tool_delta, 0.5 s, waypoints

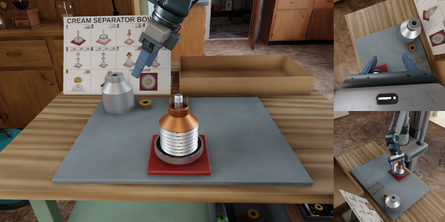R -65 193 561, -47 87 13, 27 1 96, 72. Base. Camera 393, -1 50 87, 100 3 0

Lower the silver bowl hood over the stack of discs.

R601610606500501500500 B500500500
